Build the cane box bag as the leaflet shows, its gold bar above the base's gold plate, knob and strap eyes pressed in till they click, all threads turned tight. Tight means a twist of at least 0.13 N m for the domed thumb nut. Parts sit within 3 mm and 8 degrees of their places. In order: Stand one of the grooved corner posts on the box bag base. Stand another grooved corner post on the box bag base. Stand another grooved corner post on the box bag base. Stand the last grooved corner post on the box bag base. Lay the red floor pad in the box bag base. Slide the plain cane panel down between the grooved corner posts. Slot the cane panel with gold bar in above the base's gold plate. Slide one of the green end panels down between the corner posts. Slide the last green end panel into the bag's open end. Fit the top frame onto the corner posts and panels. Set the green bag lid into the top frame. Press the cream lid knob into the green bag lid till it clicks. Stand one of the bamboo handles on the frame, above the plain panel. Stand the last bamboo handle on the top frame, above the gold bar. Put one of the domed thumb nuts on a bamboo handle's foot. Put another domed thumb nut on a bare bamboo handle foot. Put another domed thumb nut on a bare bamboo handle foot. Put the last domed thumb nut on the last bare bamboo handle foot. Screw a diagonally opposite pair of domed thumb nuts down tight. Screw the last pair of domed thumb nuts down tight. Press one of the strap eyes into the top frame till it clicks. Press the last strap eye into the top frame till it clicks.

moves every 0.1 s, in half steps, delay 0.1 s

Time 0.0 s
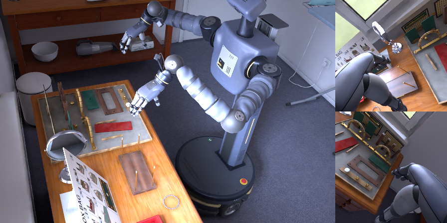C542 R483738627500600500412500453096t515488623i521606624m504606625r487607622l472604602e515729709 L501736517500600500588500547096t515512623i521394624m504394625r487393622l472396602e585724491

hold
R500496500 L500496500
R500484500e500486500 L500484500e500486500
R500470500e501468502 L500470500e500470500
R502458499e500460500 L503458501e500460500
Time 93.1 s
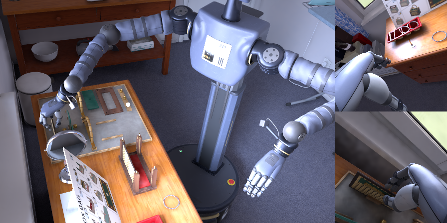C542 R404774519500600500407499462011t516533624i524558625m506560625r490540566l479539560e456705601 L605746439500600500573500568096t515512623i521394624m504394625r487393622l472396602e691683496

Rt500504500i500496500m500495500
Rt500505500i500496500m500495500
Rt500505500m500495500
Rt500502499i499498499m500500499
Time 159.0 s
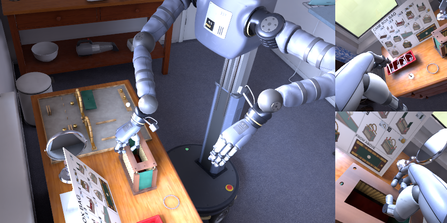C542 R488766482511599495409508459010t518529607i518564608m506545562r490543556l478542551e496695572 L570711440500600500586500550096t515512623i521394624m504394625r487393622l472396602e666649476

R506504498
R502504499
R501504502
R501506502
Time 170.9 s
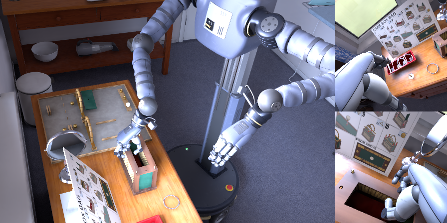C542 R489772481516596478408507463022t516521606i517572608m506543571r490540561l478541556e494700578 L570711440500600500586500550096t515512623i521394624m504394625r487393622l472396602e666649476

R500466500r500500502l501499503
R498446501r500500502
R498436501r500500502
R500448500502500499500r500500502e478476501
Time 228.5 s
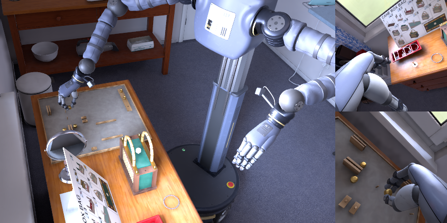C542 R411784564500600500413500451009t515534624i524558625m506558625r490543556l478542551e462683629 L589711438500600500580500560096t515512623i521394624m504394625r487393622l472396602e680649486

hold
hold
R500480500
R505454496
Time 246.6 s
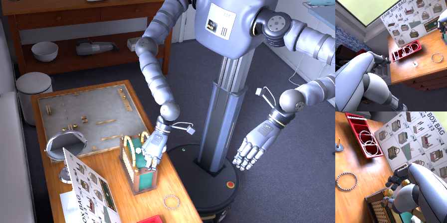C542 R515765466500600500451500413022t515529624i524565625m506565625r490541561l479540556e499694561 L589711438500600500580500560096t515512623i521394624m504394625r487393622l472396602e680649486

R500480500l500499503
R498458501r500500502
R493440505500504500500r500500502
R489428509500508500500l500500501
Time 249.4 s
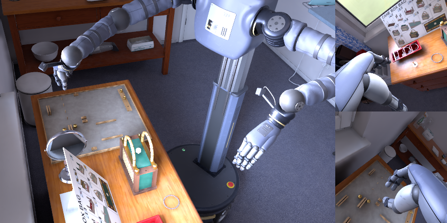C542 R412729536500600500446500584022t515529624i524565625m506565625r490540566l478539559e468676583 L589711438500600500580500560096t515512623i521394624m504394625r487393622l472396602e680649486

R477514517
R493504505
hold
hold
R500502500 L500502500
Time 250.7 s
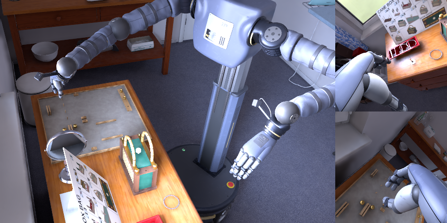C542 R409745538500600500446500584022t515529624i524565625m506565625r490540566l478539559e468689583 L589726438500600500580500560096t515512623i521394624m504394625r487393622l472396602e680662486

R500542500e500544500 L500540500e500544500
R500542500e500542500 L500540500e500544500
R500542500e500542500 L500540500e500542500
R500542500e500544500 L501546502e500542500
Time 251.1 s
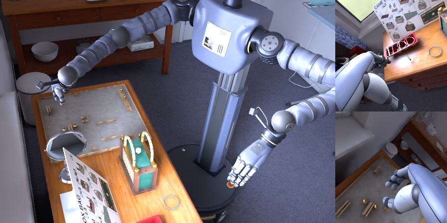C542 R409755538500600500446500584022t515529624i524565625m506565625r490540566l478539559e468699583 L589735438500600500580500560096t515512623i521394624m504394625r487393622l472396602e680672486

R500544500e501544502 L500544500e500544500
R500544500e500544500 L500544500e500544500
R501544502e500544500 L500542500e500544500
R500540500e500540500 L500540500e500540500
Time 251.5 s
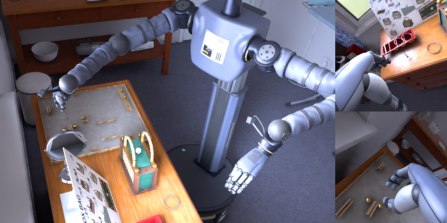C542 R409764538500600500446500584022t515529624i524565625m506565625r490540566l478539559e468708583 L589745438500600500580500560096t515512623i521394624m504394625r487393622l472396602e680681486

R500540500e498540501 L500540500e500540500
R500544500e500544500 L501546502e500544500
R500544500e501544502 L500542500e500544500
R500542500e500544500 L500542500e500544500
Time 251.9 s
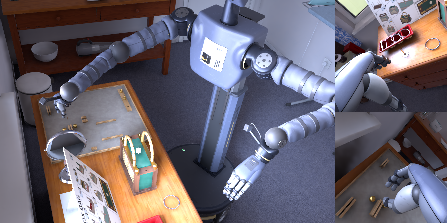C542 R409774538500600500446500584022t515529624i524565625m506565625r490540566l478539559e468718583 L589755438500600500580500560096t515512623i521394624m504394625r488393622l472396602e680690486

R500542500e501544502 L500542500e500544500
R501542502e499544503 L500540500e500544500
R500542500e500542500 L500542500e500544500
R500542500e500542500 L501544502e500544500
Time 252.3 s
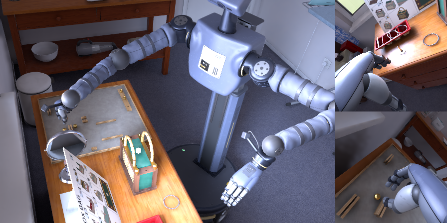C542 R409783538500600500446500584022t515529624i524565625m506565625r490540566l478539559e468727583 L589764438500600500580500560096t515512623i521394624m504394625r487393622l472396602e680700486

R500538500e498542501 L498538501e500542500
R498530501e497540503 L500530500e501542502
R498520501e499528503 L501522502e501530502
R501510502 L500510500e500514500
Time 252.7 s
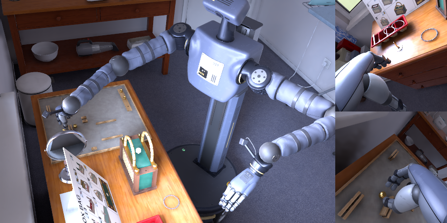C542 R409790538500600500446500584022t515529624i524565625m506565625r490540566l478539559e468735583 L589771438500600500580500560096t515512623i521394624m504394625r487393622l472396602e680709486

hold
hold
hold
hold
R499516498
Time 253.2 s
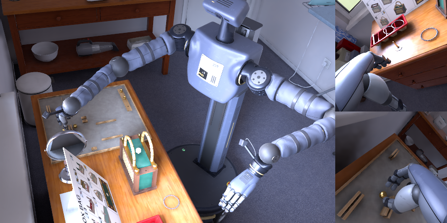C542 R409790538500600500446500584022t515529624i524565625m506565625r490540566l478539559e468736583 L589771438500600500580500560096t515512623i521394624m504394625r487393622l472396602e680709486

R499528498499500498500
R502530499
R500524500
R501514502
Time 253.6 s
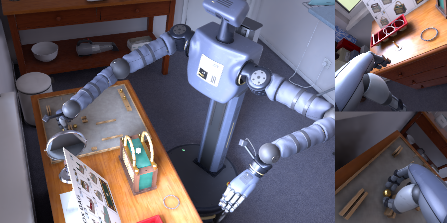C542 R409796537501600500446500584022t515529624i524565625m506565625r490540566l478539559e469737581 L589771438500600500580500560096t515512623i521394624m504394625r487393622l472396602e680709486

hold
R500504500
hold
hold
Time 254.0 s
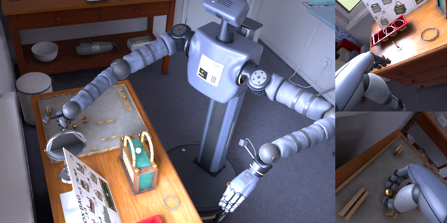C542 R409796537500600500446500584022t515529624i524565625m506565625r490540566l478539559e469738581 L589771438500600500580500560096t515512623i521394624m504394625r487393622l472396602e680709486

Rt500504500i500496500m500496500
Rt500505500i500495500m500495500
Rt500505500i500494500m500495500
Rt500506500i500494500m500495500
R499504503t500506500i500494500m500495500
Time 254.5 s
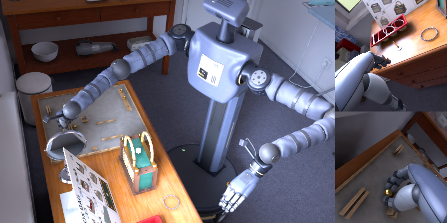C542 R409796537500600499446501584014t515531625i524560626m506560625r490540566l478539559e469738581 L589771438500600500580500560096t515512623i521394624m504394625r487393622l472396602e680709486

Rt500502500i500494500m500497500
Rt500507498i499498499m500498499
Rt501512496i499498498m499497498r500500498l501501498
Rt501514496i499497498m499496498r500500497
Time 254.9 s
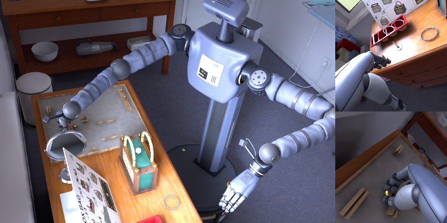C542 R409796537500600499446501584011t515532625i524557626m507558626r490540566l478539559e469738581 L589771438500600500580500560096t515512623i521394624m504394625r487393622l472396602e680709486

Rt501512496l501501497
Ri499494498m500494497r500500497
Rt501511497r500500497l500500498
Rr500500497l500500498
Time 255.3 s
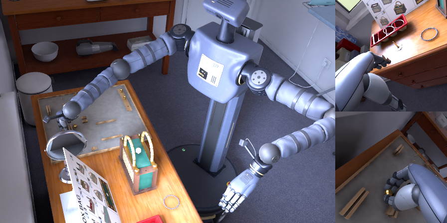C542 R409796537500600500446501584009t515534624i524557625m506558625r490540562l479540556e469738581 L589771438500600500580500560096t515512623i521394624m504394625r487393622l472396602e680709486

hold
R498498501r500500497l500501498e500494500 L500494500e500494500
R498490501e500486500 L498486501e500486500
R500478500t500512497l500501498e502476499 L499478503e500476500
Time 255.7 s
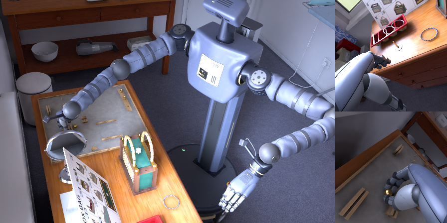C542 R409796538501600500446500584009t515534625i524557625m506558625r491540559l479541553e469736581 L589770438500600500580500560096t515512623i521394624m504394625r487393622l472396602e680707486

R501466502r499501498l500501498e502466499 L501468502e500466500
R503458501e500458500 L502458499e500458500
R500450500e498454501 L500452500e500456500
R500446500r500502499e497456503 L500448500e501458502
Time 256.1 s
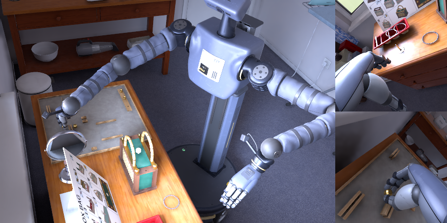C542 R409788538500600500446500584009t515534625i524557625m506558625r490541557l478542551e469728582 L589762438500600500580500560096t515512623i521394624m504394625r487393622l472396602e680699486

R500450500e497456503 L500450500e501458502
R500460500e500460500 L500458500e500458500
R500464500e502464499 L501466502e500462500
R500462500e500462500 L500462500e500464500
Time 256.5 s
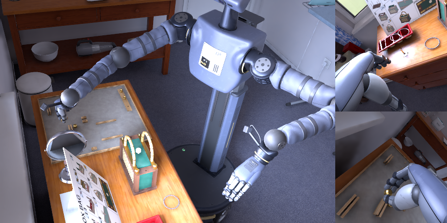C542 R409778537500600500446500584009t515534625i524557625m506558625r490542556l478542551e469719582 L589752439500600500580500560096t515512623i521394624m504394625r487393622l472396602e680690486

R500462500e500462500 L500460500e500462500
R500462500e500462500 L500464500e500462500
R501464502e500464500 L500464500e500464500
R500464500e500462500 L500462500e500464500
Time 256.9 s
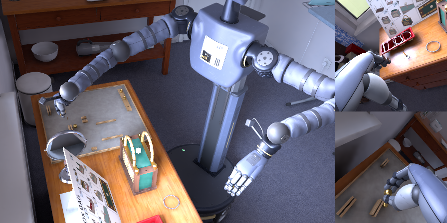C542 R409769537500600500446500584009t515534625i524557625m506558625r490542556l478542551e469710582 L589744438500600500580500560096t515512623i521394624m504394625r487393622l472396602e680682486

R500464500e500464500 L500462500e500464500
R500466500e500466500 L501468502e500466500
R501466502e501466502 L500466500e500466500
R501462502e501462502 L500460500e500462500
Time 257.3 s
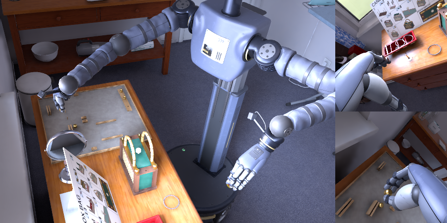C542 R409762537500600500446500584009t515534625i524557625m506558625r490542556l478542551e469703582 L589736438500600500580500560096t515512623i521394624m504394625r487393622l472396602e680674486

R500458500e500458500 L500458500e500458500
R500460500e500460500 L501464502e500460500
R500462500e500462500 L500464500e500462500
R500462500e500462500 L500460500e500462500
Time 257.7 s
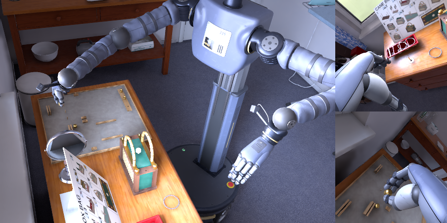C542 R409753537500600500446500584009t515534625i524557625m506558625r490542556l478542551e469694582 L589728438500600500580500560096t515512623i521394624m504394625r487393622l472396602e680666486

R500464500e502464499 L500462500e500462500
R500462500e502462499 L500462500e500462500
R500462500e500462500 L500462500e500462500
R500462500e500464500 L500464500e500464500
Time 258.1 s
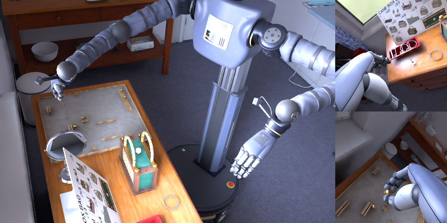C542 R409745537500600500446500584009t515534625i524557625m506558625r490542556l478542551e469686582 L589719438500600500580500560096t515512623i521394624m504394625r487393622l472396602e680657486

R501464502e501464502 L501466502e500464500
R500470500e504462498 L500468500e499462498
R500478500e503468497 L500476500e499466498
R500488500e502482499 L500488500e499482498
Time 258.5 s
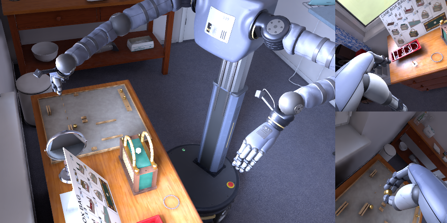C542 R409738538500600500446500584009t515534625i524557625m506558625r490542556l478542551e469678581 L589712438500600500580500560096t515512623i521394624m504394625r487393622l472396602e680649486

Re502496499
R500498500
hold
hold
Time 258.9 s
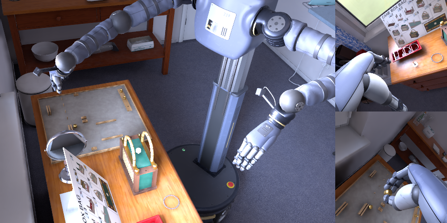C542 R409737537501600500446500584009t515534625i524557625m506558625r490542556l478542551e470678581 L589711438500600500580500560096t515512623i521394624m504394625r487393622l472396602e680649486

R517492493500498500500 L501498502
R536490482500492500500
R559500470500476500500
R578514463500460500500
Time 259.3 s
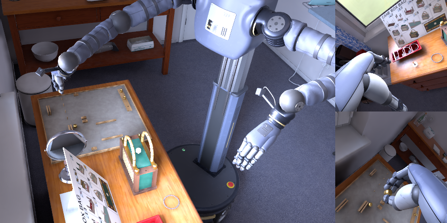C542 R415736535500600500442500582009t515534625i524557625m506558625r490542556l478542551e469680585 L589711438500600500580500560096t515512623i521394624m504394625r487393622l472396602e680649486

R587522459500448500500
R587524460500442500500e495524535
R583526460500438500500e496516530
R579528462499438498500
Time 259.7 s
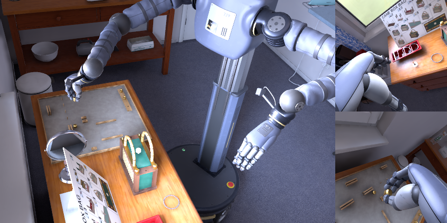C542 R433741526500600500415500552009t515534625i524557625m506558625r490542556l478542551e468686593 L589711438500600500580500560096t515512623i521394624m504394625r487393622l472396602e680649486

R576526463499438498500
R574528464500438500500
R573528462500440500500
R576530463499440498500e501508508
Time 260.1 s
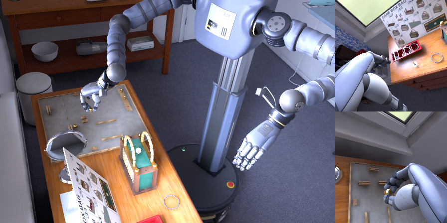C542 R450747517499600500400499508009t515534625i524557625m506558625r490542556l478542551e469690596 L589711438500600500580500560096t515512623i521394624m504394625r487393622l472396602e680649486

R581530461499438498500e502506504
R583532460498440501500e507510497
R583536460498446501500e512514488
R578536463500454500500e516516482
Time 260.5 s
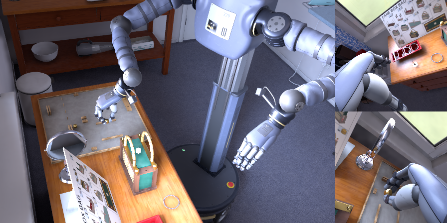C542 R467754509499600500407499463009t515534625i524557625m506558625r490542556l478542551e470692595 L589711438500600500580500560096t515512623i521394624m504394625r487393622l472396602e680649486

R561532470499472498500e517516480
R539524479499488498500
R518512490
R504504498
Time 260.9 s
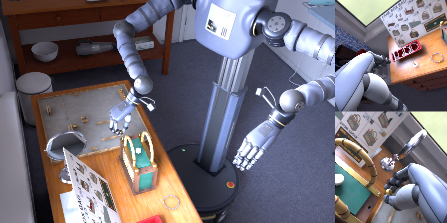C542 R479760503500600500416500447009t515534625i524557625m506558625r490542556l478542551e473695591 L589711438500600500580500560096t515512623i521394624m504394625r487393622l472396602e680649486

R499500503
hold
hold
R500500500
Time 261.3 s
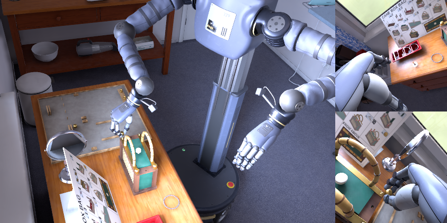C542 R479760503500600500415500447009t515534625i524557625m506558625r490542556l478542551e473695591 L589711438500600500580500560096t515512623i521394624m504394625r487393622l472396602e680649486

R501504497
R504510494500498500500
R504512494
R503508497t499512496i498494498
